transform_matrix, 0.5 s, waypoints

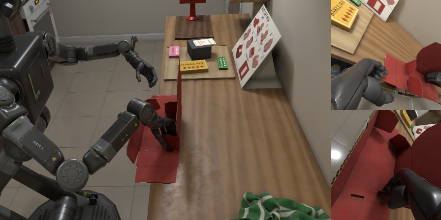R 533 -93 882, 24 -23 -94, 39 91 -12, 0, tips 14 37 124, 17 49 124, 4 49 124, -12 48 121, -27 48 109. L 444 304 929, 2 -95 -31, -91 -14 39, 49, tips 15 -15 124, 21 -79 125, 4 -79 125, -13 -80 122, -27 -82 109. Base. Camera 581 -1081 1746, -3 81 -58, 100 0 -5
right matrix: -0.888 0.392 0.240 0.533 0.341 0.912 -0.227 -0.093 -0.308 -0.120 -0.944 0.882; gripper: 0.000; thumb: 0.014 0.037 0.124; index: 0.017 0.049 0.124; middle: 0.004 0.049 0.124; ring: -0.012 0.048 0.121; little: -0.027 0.048 0.109
left matrix: 0.415 -0.910 0.016 0.444 -0.279 -0.144 -0.949 0.304 0.866 0.390 -0.314 0.929; gripper: 0.049; thumb: 0.015 -0.015 0.124; index: 0.021 -0.079 0.125; middle: 0.004 -0.079 0.125; ring: -0.013 -0.080 0.122; little: -0.027 -0.082 0.109
base: 0.000 0.000 0.000

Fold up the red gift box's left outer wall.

right matrix: -0.888 0.393 0.239 0.533 0.342 0.912 -0.228 -0.094 -0.308 -0.121 -0.944 0.876; thumb: 0.017 0.064 0.112; index: 0.019 0.035 0.118; middle: 0.005 0.042 0.120; ring: -0.011 0.045 0.119
left matrix: 0.410 -0.911 0.040 0.443 -0.226 -0.144 -0.963 0.304 0.884 0.386 -0.265 0.906; gripper: 0.050; middle: 0.004 -0.078 0.125
